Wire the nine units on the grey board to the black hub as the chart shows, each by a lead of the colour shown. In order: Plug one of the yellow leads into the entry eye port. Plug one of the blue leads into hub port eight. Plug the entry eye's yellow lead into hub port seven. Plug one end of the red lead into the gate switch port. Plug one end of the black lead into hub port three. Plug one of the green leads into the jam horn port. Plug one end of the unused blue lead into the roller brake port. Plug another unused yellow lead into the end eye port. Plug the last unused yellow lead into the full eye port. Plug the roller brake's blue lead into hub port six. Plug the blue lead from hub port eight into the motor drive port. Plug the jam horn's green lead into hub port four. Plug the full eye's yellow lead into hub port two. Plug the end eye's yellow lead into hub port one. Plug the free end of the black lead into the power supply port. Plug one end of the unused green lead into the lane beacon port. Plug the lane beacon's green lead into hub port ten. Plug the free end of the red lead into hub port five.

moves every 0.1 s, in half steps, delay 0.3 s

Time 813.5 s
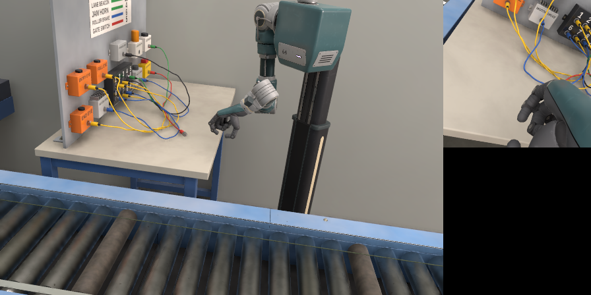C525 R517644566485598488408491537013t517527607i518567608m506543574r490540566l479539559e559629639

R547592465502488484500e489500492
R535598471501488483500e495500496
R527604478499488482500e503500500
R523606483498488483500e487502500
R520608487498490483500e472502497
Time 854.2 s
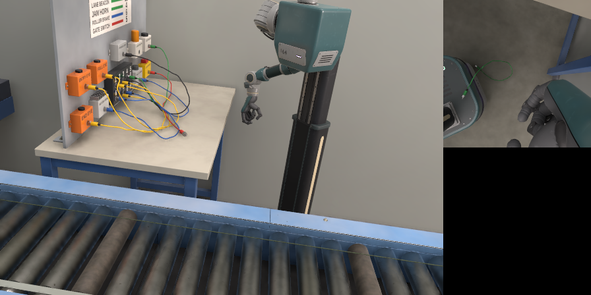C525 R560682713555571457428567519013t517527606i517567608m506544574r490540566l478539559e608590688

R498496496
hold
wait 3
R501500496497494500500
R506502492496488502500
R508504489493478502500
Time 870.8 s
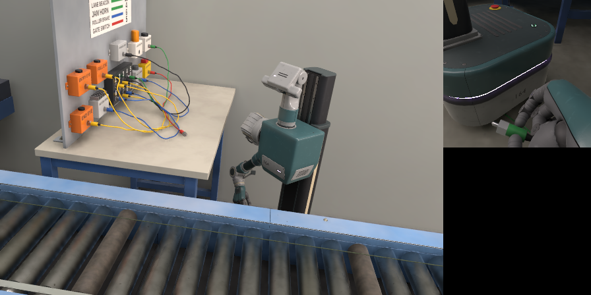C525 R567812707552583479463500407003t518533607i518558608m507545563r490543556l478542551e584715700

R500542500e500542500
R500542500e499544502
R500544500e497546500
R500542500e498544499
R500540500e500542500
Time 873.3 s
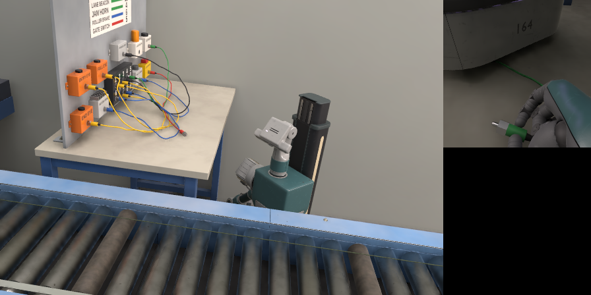C525 R567864707552583479463500407003t518533607i518558608m507545563r490543556l478542551e585767700

Rt499505497
hold
R500504500
R500520500
R498534499
R498532499
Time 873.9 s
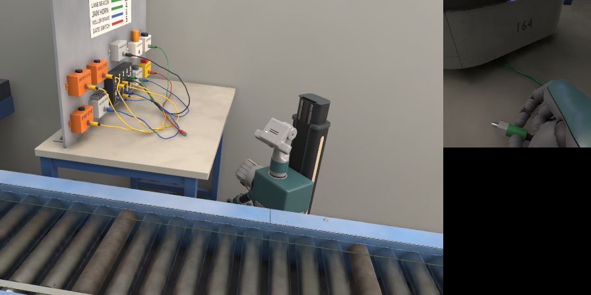C525 R567864707552583479463500407003t517533606i518558608m507545563r490543556l478542551e585768700

R500524500
R500516500
R498510499
Rt499506497i501493497
R498506499t499507497i501491497
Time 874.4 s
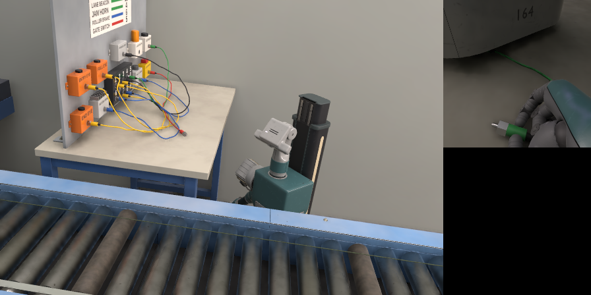C525 R567871707552583479463500407003t517534606i518558608m507545563r490543556l478542551e579772699

Rt500508496i502490496
Rt499509496i502489495
Rt500507497i502492496
Rt499502499i500498499
Rt500499500i500501500
Rt499498500i499501500
Rt499497500i499502500
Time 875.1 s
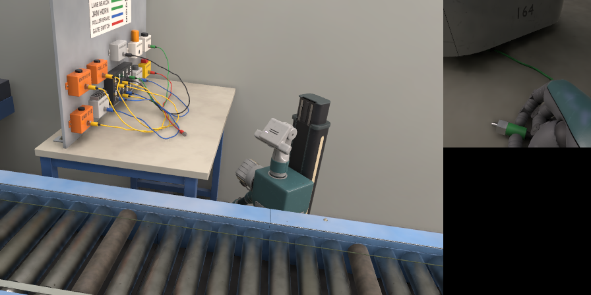C525 R567871707552583480463500407003t518534606i519558608m507545563r490543556l478542551e579772699

Rt499497500i499502500
Ri500503500
Rt500498500
Ri499503501
hold
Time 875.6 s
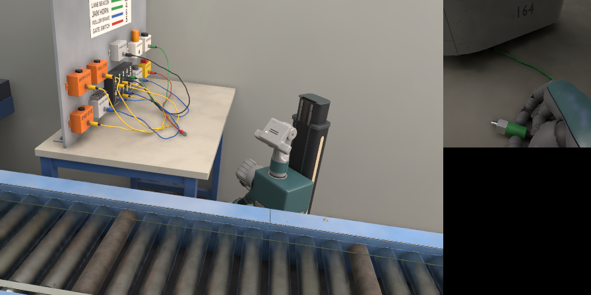C525 R567872707552583480463500407007t518530605i518560607m507545563r490543556l478542551e579772699

Ri499502501
R500502500
R500504500
Ri499502502
hold
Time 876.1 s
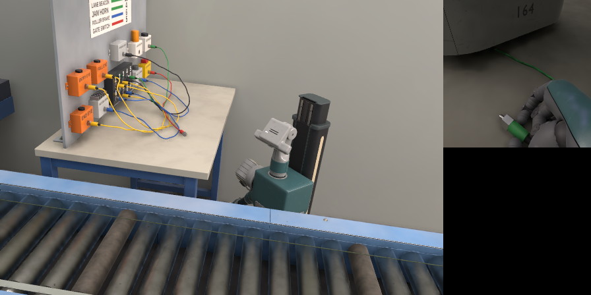C525 R567872707552583480463500407010t518529606i518562607m507545563r490543556l478542551e578773699

hold
R498500499t500502501i500499501m499499512r500497511l501497509
R498498499t500504501i501496501
Ri501495500
Rt500501500i500499499
R501500498t500504498i500496497m500500499r500500499l500501499
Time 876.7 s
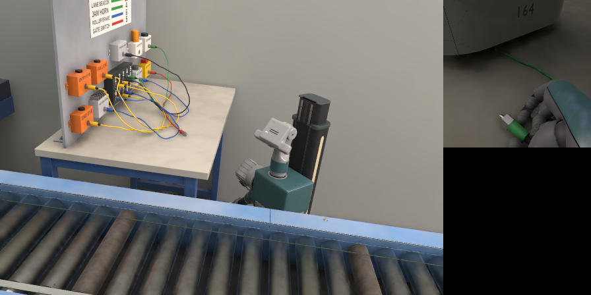C525 R567872707552583479463500407008t518529606i518562608m506543569r490541561l479539555e579772699

Rt501509496i501492495m501500497r500500497l500500498
Rt501512494i502490494l501500497
Rt501510496i502491496m500500497r500500497l501500497
Rt501508497i502492496m500500497r500500497
Rt501508497i502491496m500500497r500500497l500500498
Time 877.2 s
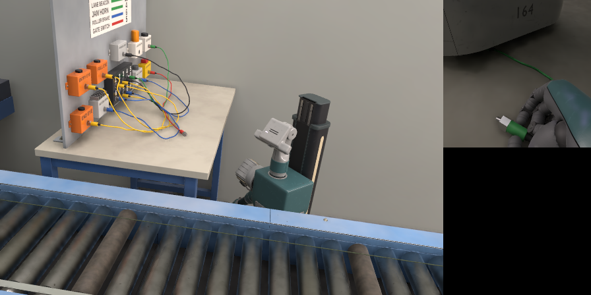C525 R567871707551583479463500407004t518532606i518559607m506544572r490540564l479539558e579772699

Ri501492496m500500497r500500497l500500498
Rm500500497l500500498
Ri501491496m500500497r500501497l500501498
Rt500504498i500494497m500500497l500501498
Rm500500497r500501498
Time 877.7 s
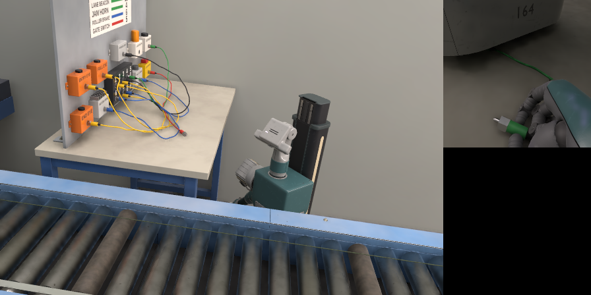C525 R567872707552583480463500407003t518534605i519559608m506544568r490540560l479539554e579772699

R502500501m500501498r500501498l500501499
Rm500501498l500501499
hold
Rr499502499l500501499
hold
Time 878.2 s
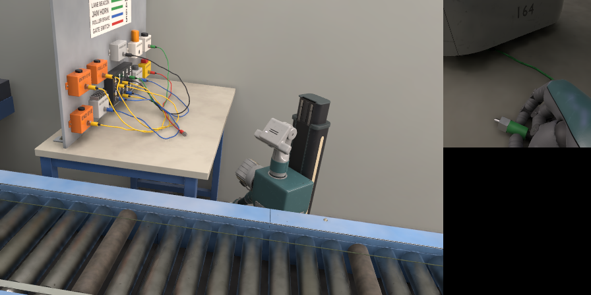C525 R567872707552583479463500407003t517534605i518559608m506545563r490541557l479541552e579772699

R500498500t501508497i502490495m500500501r500501501l500500501
R500494500t502514494i503485492r500500501
R498482499t502515493i503484491
R497464498500502500500r500500499
R494458495498510499500l500500499
R495462496497524498500
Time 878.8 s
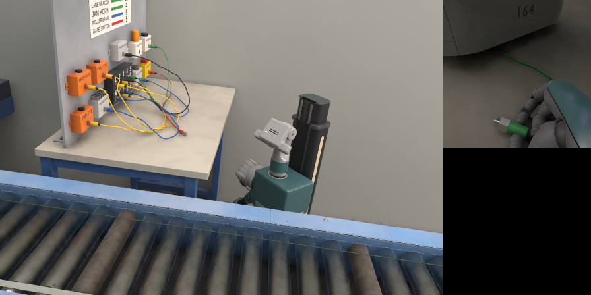C525 R567871707552583480463500407002t517534605i519558608m506545563r490543557l478541552e580771699

R494470498495536496500m500500499
R492472497494540495500
R491474496494538495500
R492474497494538495500
R494474495495538494500
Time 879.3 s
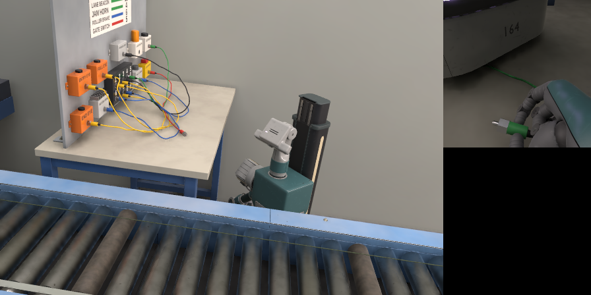C525 R565862706548582468446499416002t517535605i520558608m506545563r490543556l478541551e588767699

R492474494495538494500
R490474493495538496500
R492474494495538496500
R492476494494540495500
R490476493494540495500
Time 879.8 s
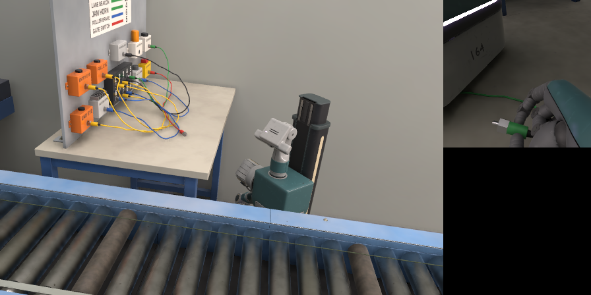C525 R563855704538577449421498439002t517535605i520558609m506545562r490543556l478541551e595766695

R490476493496536495500
R492478494496532495500
R494484495497526498500
hold
R500498497
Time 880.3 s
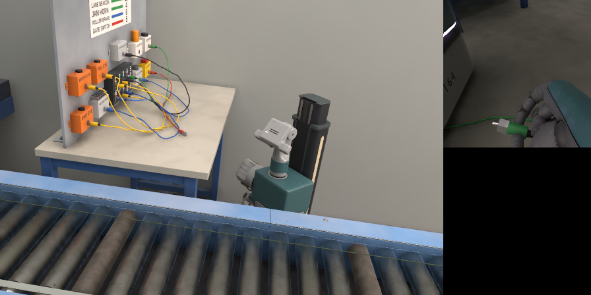C525 R560848702521573435405499469002t516535605i520558609m506545562r490543556l478541551e604764688

hold
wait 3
R500496500
R500490500e499488504
R500482500e499480504
R500476500e498474503
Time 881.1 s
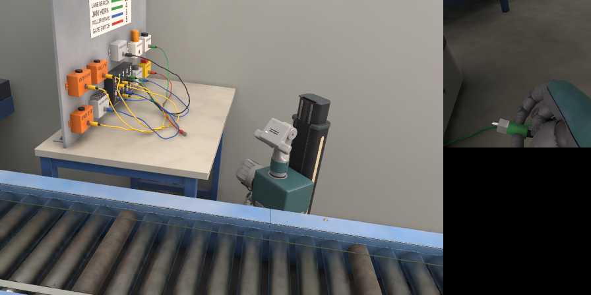C525 R559846701516572432403500477002t516535605i520558609m506545562r490543556l478541551e605764687

R500470500e497472500
R500464500e497464500
R498458499e499458502
R500452500e502454501
R500446500e506452499
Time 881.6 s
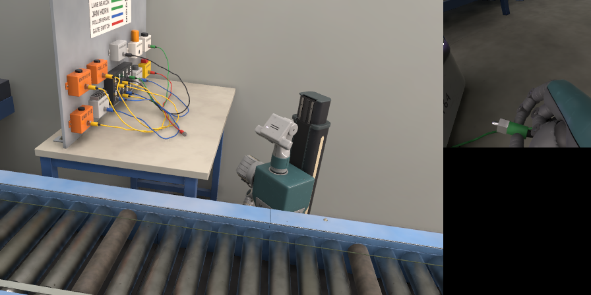C525 R559840701516572432403500477002t516535605i520558609m506545562r490543556l478541551e605757687

R501448498e504454498
R501452498e500456500
R500454500e499456502
R500456500e499458502
R500456500e499458502
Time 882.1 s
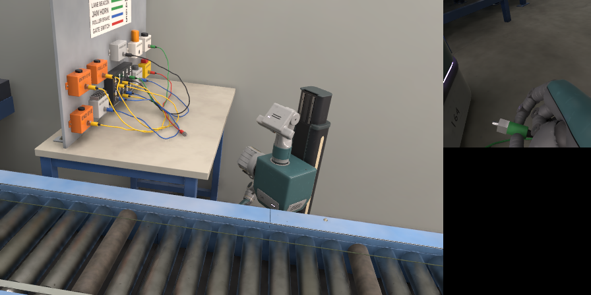C525 R559827701516572433403500477002t516535605i520558609m506545562r490543556l478541551e606744687

R498456499e500458500
R498458499e499458502
R501460498e497460500
R501456498e497458500
R500454500e499456502
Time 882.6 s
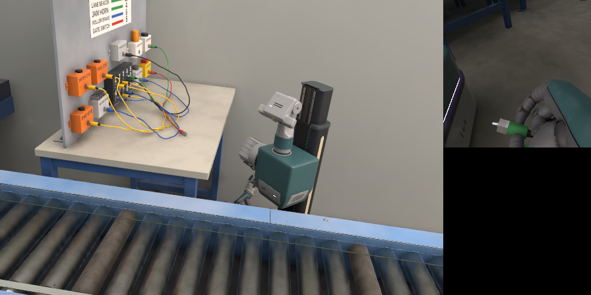C525 R559815701516572432403500477002t516535605i520558609m506545562r490543556l478541551e607733687

R500454500e499456502
R500454500e499456502
R498456499e497456500
R498454499e499456502
R500454497e500456500
